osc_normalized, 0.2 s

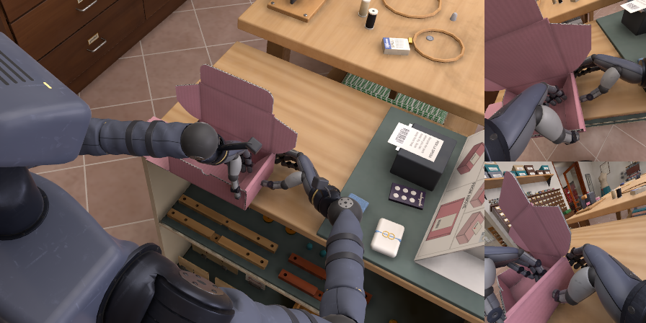R 575 -94 844, -20 89 -42, 94 30 18, 60, tips 15 9 124, 21 84 125, 4 85 125, -13 85 121, -27 87 109. L 505 -59 856, -7 -32 -95, -95 -26 16, 72, tips 15 -3 125, 21 -90 126, 4 -90 125, -13 -90 121, -27 -90 109. Base. Camera -100 -395 1800, 54 30 -78, 52 -86 3

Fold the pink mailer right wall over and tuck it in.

[0.000, 0.004, -0.003, 0.000, 0.000, 0.000, 0.05, 0.000, 0.000, 0.000, 0.000, 0.000, 0.000, 0.000, 0.000, 0.000, 0.000, 0.000, 0.000, 0.000, 0.000, 0.000, 0.013, -0.055, -0.024, -0.059, 0.148, -0.279, -0.20, 0.000, 0.000, 0.000, 0.000, 0.000, 0.000, 0.000, 0.000, 0.000, 0.000, 0.000, 0.000, 0.000, 0.000, 0.000, 0.000, 0.000, 0.000]
